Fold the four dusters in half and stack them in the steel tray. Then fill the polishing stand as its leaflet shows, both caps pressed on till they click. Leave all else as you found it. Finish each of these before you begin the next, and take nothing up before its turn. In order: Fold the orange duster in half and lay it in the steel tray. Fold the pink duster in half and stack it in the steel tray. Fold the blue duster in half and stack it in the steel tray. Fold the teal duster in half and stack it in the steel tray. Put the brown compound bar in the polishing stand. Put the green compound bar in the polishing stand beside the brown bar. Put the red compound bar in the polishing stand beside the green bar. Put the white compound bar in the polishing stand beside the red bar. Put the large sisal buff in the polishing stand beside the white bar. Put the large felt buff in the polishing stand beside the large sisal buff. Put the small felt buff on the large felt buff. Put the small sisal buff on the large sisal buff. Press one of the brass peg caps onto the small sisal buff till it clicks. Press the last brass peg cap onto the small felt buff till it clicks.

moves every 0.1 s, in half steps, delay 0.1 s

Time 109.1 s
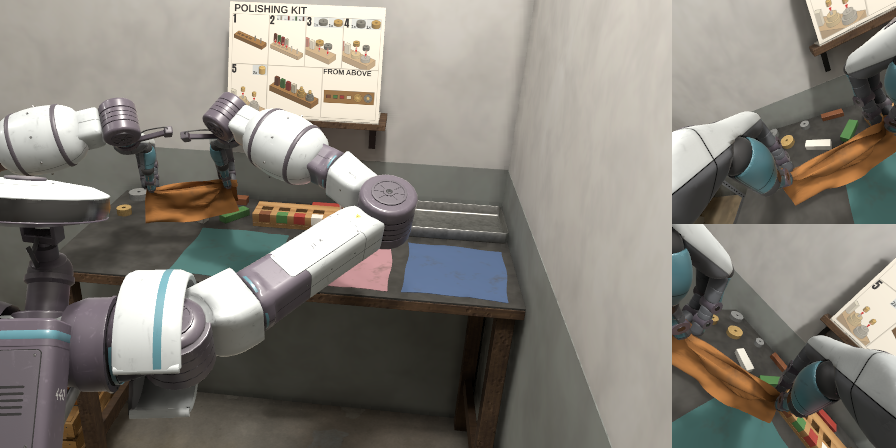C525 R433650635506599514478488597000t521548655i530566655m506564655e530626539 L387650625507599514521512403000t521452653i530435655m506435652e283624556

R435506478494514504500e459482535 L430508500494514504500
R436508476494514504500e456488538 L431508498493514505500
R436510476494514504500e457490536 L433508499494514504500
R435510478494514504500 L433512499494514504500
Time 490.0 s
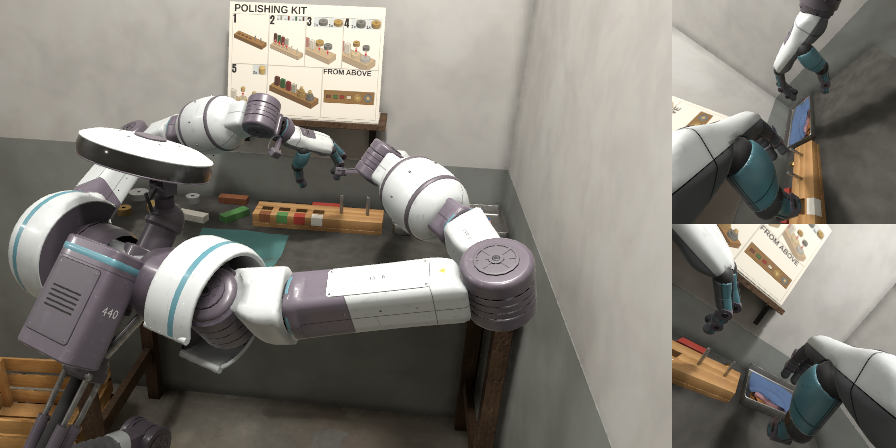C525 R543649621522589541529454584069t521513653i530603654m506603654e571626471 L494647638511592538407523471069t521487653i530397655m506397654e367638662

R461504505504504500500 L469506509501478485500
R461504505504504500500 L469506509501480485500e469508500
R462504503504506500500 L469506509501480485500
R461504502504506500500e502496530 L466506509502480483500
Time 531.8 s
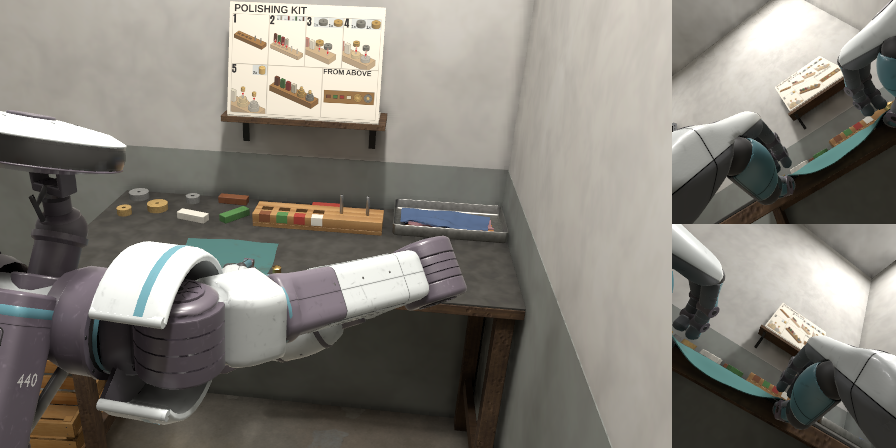C525 R452691574510547588506412547013t522539653i530573655m506573655e548639501 L405691576510546588495589454014t522460653i530427655m506425654e284676533

R499504497t500505500i500494500m500495500 L499506497t500495500i500505500m500505500
R499504497t500505500i500494500m500495500 L500504496t500495500i500506500m500505500
R499506497t500505500i500494500m500495500 L500504496t500495500i500506500m500505500
Rt500505500i500494499m500495500 Lt499495500i500506500m500505500
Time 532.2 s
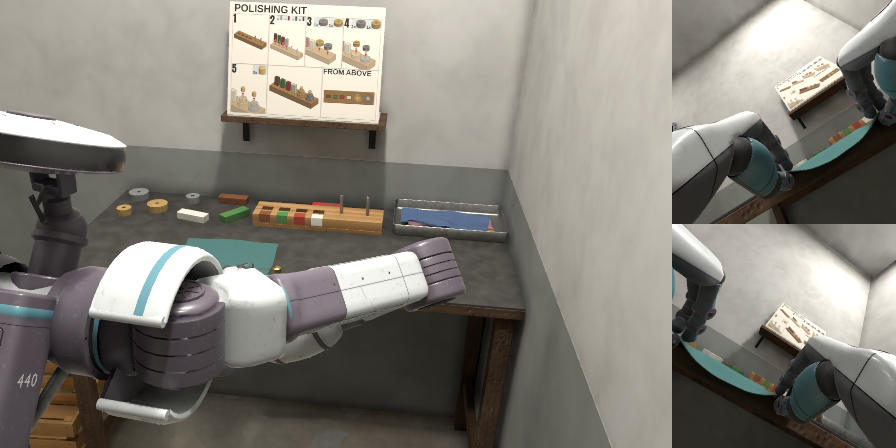C525 R452692573510547588506412547001t522545653i530566655m506567655e547640501 L405692576510546588495589454002t522454653i530433655m506431654e284677532

Rt500505500i500495499m500494500 Lt499495500i500506499m500505500
Rt500507499m500495499 Lt500493499m500505500
Rt500508498i500494498m500496498 Lt500497499m500505500
Rt501517494i499488495m501493496 Lt501488497i499509497m500502499
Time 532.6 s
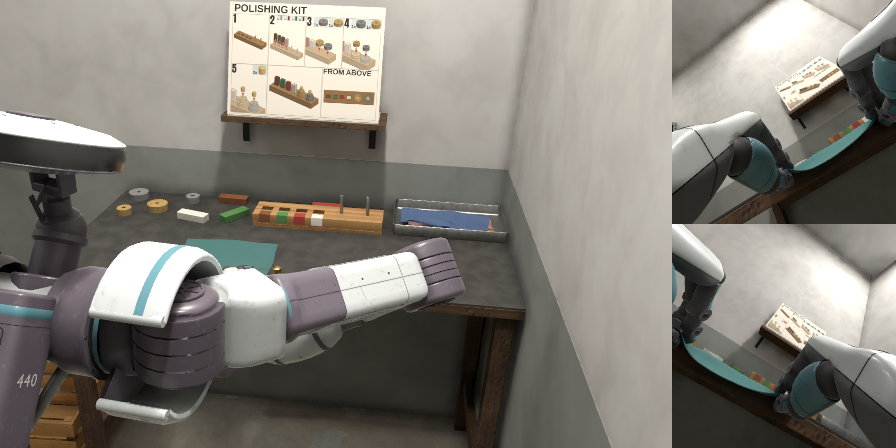C525 R452692573510547588506412547000t522546655i530565656m506564656e547640501 L405692575510546588495589454000t521453655i530435656m506437655e284677532

Rt502524491i499483493m501490495 Lt502479493i499515494m500504497
Rt502526491i499482493 Lt503473490i498518492m501505496
Rt502525491
hold
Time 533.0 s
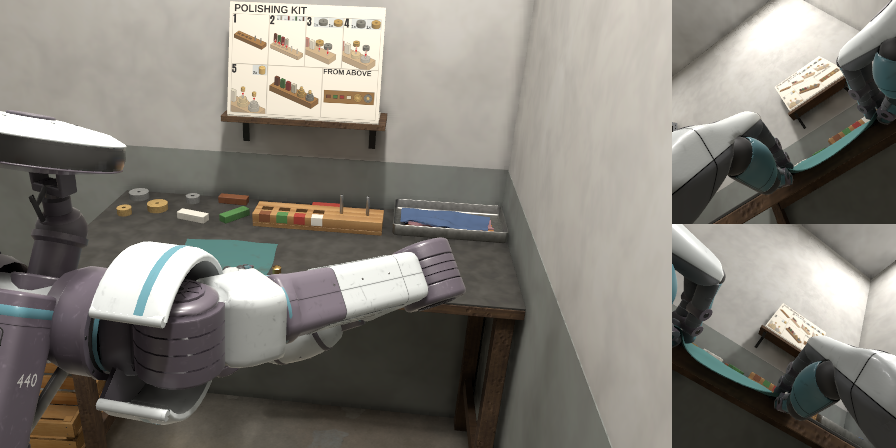C525 R452692573510547588506412547000t522547654i531563655m506564656e547640501 L405692575510546588495589454000t520451654i528434656m506439653e284677532

Rm501490495 L500502500497500501500
Lt505476491
L500500500500500500500
R500502500 L499498502
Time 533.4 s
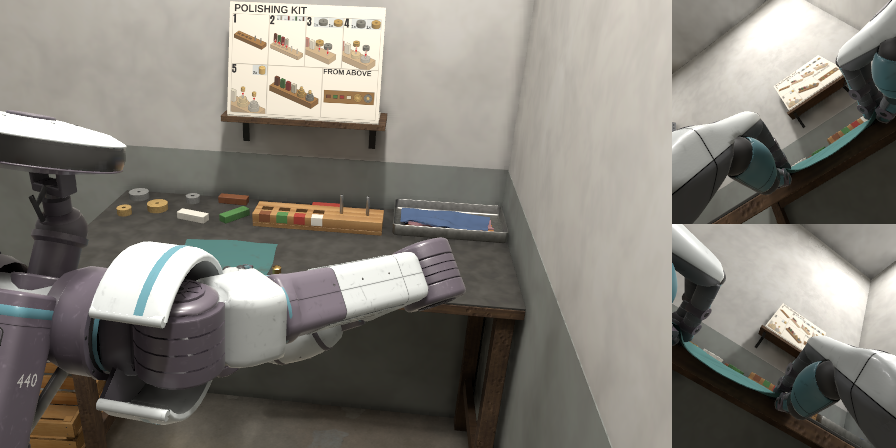C525 R452692573510547588506412546000t521548654i532562655m506564656e547640501 L405692575510547588494588453000t518451654i525434655m506439653e284677532

R499494502 L498492504497500501500
R500484504496498500500 L499482506496500500500e497484510
R499472506493498501500 L499468511493500501500e497476514
R499460511491500500500 L499460515490500502500e495472513
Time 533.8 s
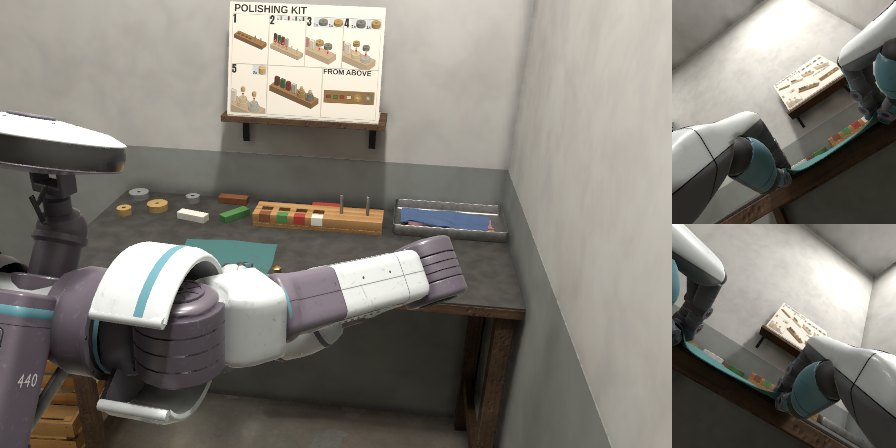C525 R452690574509549587505413548000t520548654i532562655m506562655e548638501 L405690576510549587494587451000t518451654i525434655m506439653e284675533

R499454515488500501500 L499456520488500501500e496470512
R499452520488500501500 L501454525489500499500e497468514
R501456528489500499500 L501456532489500499500e499468515
R504458536487500498500 L503458538487500500500e499468515
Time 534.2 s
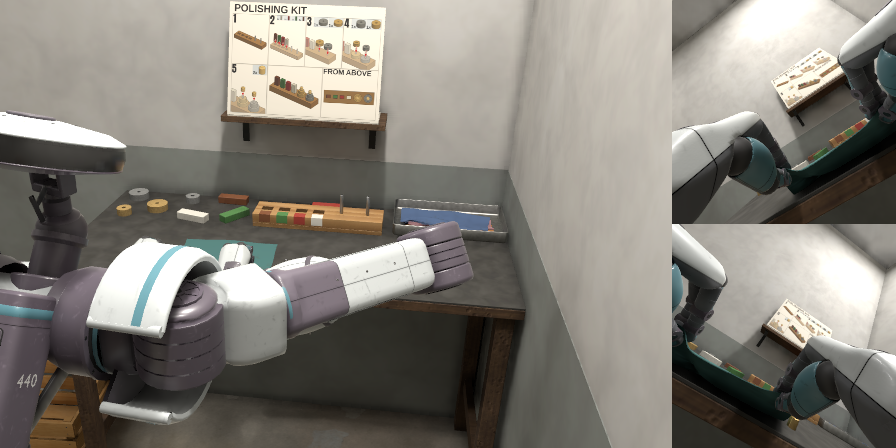C525 R452681577509555583506417555000t520548654i532562655m506562655e550630499 L405681581510556582494583445000t518451654i525434655m506438653e283669536

R504460540487500498500 L506460541487500498500e501466516
R503460542489500499500 L505460543487500498500
R505462543489500499500 L504462545489500499500
R505460543487500500500 L504462545489500499500
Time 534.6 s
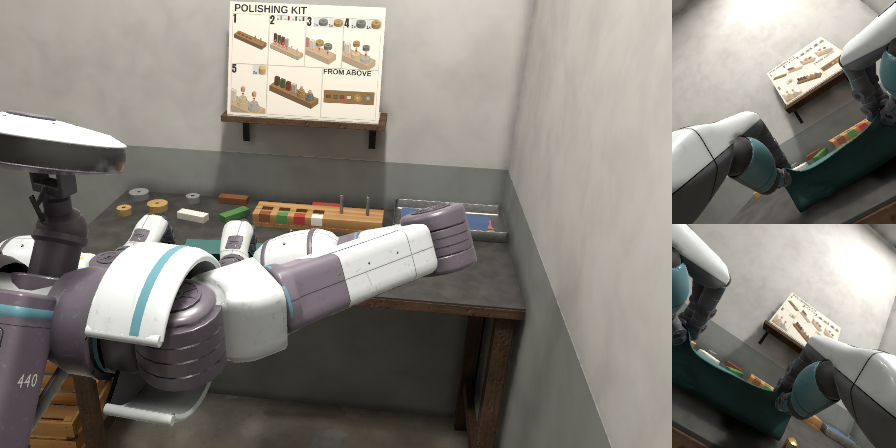C525 R453673586510562578505422562000t520548654i532562655m506562655e551621499 L406672590510563577494577437000t518451654i525434655m506438653e283662539

R503460542487500500500 L505462543487500498500e499466515
R504458540487500498500 L503460542487500498500e503464515
R505460539487500498500 L503460542487500500500e502466514
R504458540487502500500 L504460540485502499500e503466513
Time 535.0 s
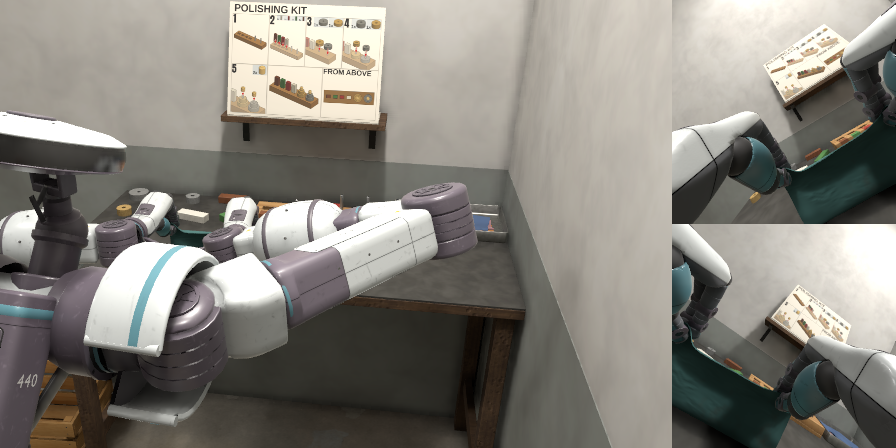C525 R454665595511569571504428570000t520548654i532562655m506562655e550612499 L407665599511570571495571430000t518451654i525434655m506438653e284655542

R502460539485502499500 L503458542486502497500e505466512
R502458539485500499500 L503458542487500498500e504468513
R503458538487500498500 L504460540487500498500
R505458539487500498500 L504458540486502497500
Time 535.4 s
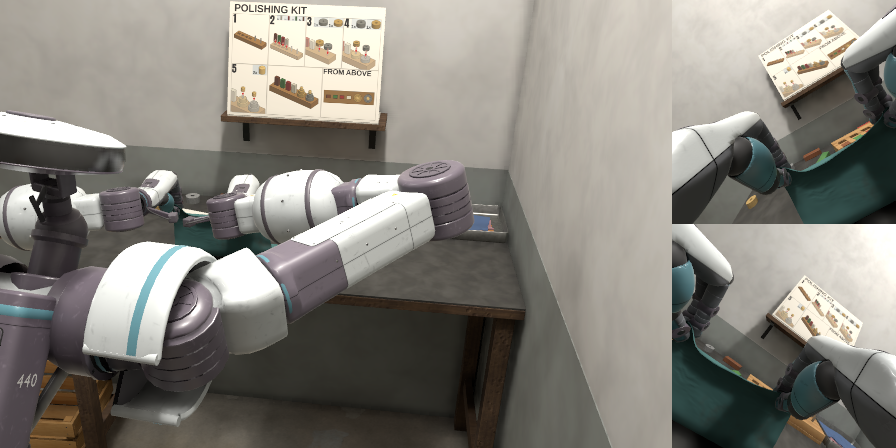C525 R454656603512577563504436577000t520548654i532562655m506562655e548602499 L408656608512577563495564423000t518451654i525434655m506438653e285648545

R503458538485500499500 L502458539486502497500
R503456538485502499500 L502456539487500498500
R503456538487502498500 L503456538487500498500e515468514
R501456537487500498500 L504456540487502498500e513464514
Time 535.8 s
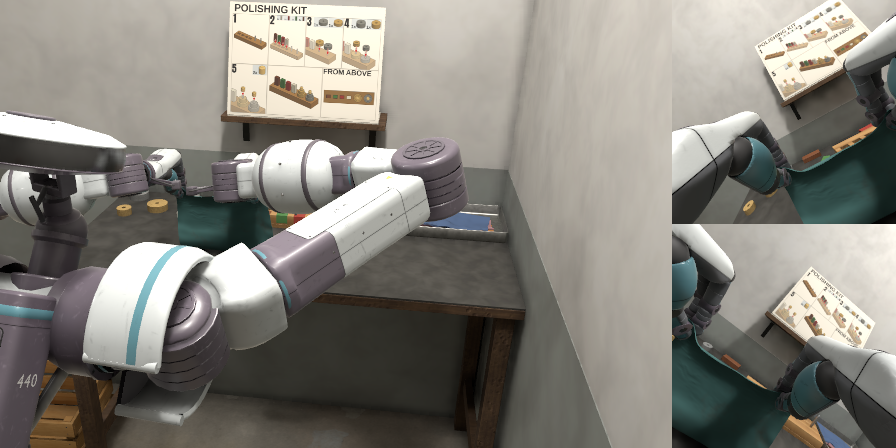C525 R455647611514583554504445583000t520548654i532562655m506562655e545593500 L409647616513583554495555417000t518451654i525434655m506438653e287642548

R502454535487500498500 L505454543487502498500e513468514
R502452535489502499500 L503454542488502496500e518472514
R502452535490502497500 L502450539488502496500e518472514
R503454533488502496500 L501454537488500496500e518472514
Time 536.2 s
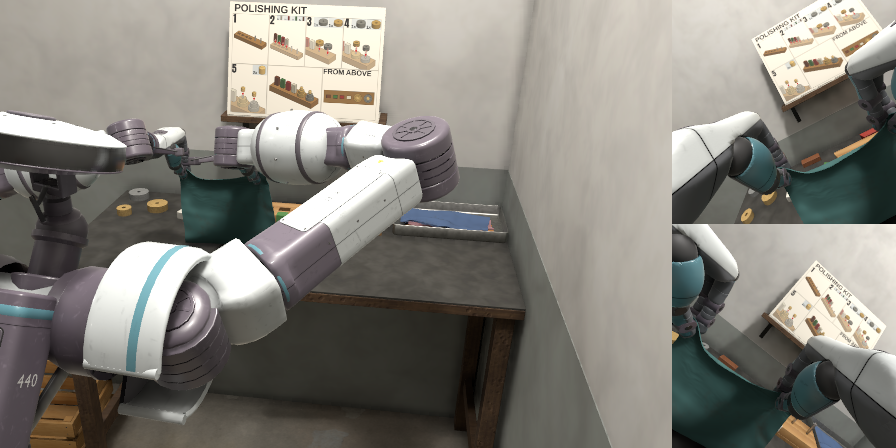C525 R456638619515587547504452588000t520548654i532562655m506562655e540585502 L410638625515588546495547412000t518451654i525434655m506438653e291635551

R501454528487500498500 L501454528490500497500
R504454522489500499500 L504454518490500497500
R511454517489498499500 L512456508490500497500
R523454512492498498500 L524456501490498497500
